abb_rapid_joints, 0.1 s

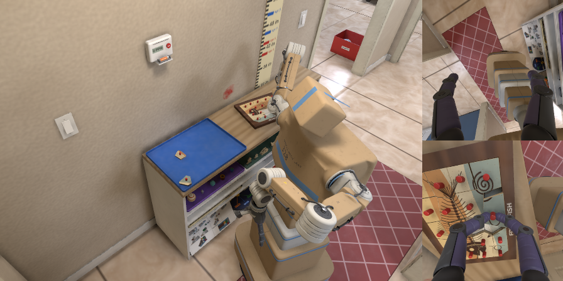R joints 42 144 -132 104 -9 25 -35, -167 -622 61, 0 0 -100, 3 100 0, 6, tips 0 -11 145, 0 12 146. L joints 118 25 -97 112 -83 22 -93, 366 161 182, 1 0 -100, 0 -100 0, 126, tips 0 75 146, 0 -74 147. Torso joints 417. Base. Camera 740 697 1286, -24 -67 -70, -95 32 1
T_ROB_R: MoveAbsJ [42.0,143.6,-131.6,103.6,-9.4,24.7,-35.2], vmax, fine, tool0;
T_ROB_R: g_MoveTo 6.5;
T_ROB_R: Set_thumb [0.0,-11.3,145.5];
T_ROB_R: Set_index [0.0,11.7,146.1];
T_ROB_L: MoveAbsJ [118.5,24.8,-97.5,112.2,-83.2,22.0,-92.7], vmax, fine, tool0;
T_ROB_L: g_MoveTo 126.1;
T_ROB_L: Set_thumb [0.0,74.5,146.0];
T_ROB_L: Set_index [0.0,-74.0,146.6];
Set_torso [416.8];
Set_base [0.0,0.0,0.0];

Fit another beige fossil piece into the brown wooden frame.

T_ROB_R: MoveAbsJ [43.2,142.8,-132.4,103.2,-9.4,23.8,-34.7], vmax, fine, tool0;
T_ROB_R: g_MoveTo 0.0;
T_ROB_R: Set_thumb [0.0,-0.5,140.6];
T_ROB_R: Set_index [0.0,-3.4,139.9];
Set_base [-0.1,-0.1,0.0];
